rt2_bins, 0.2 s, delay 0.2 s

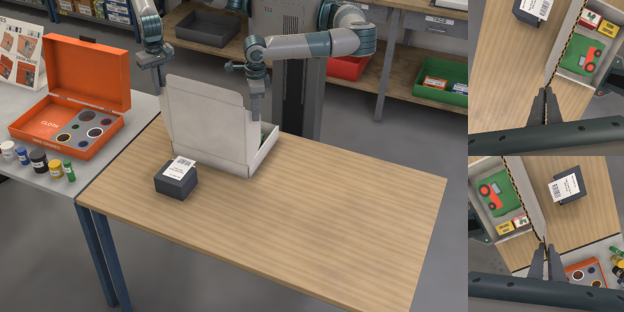R 656 -257 1093, 0 0 -100, 86 -51 0, 9. L 656 128 1093, 0 0 -100, -87 -50 0, 4. Base. Camera 1958 737 2183, -66 -35 -66, -45 89 -3

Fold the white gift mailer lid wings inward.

0 126 131 128 128 128 103 239 125 126 128 126 128 153 239 128 128 128
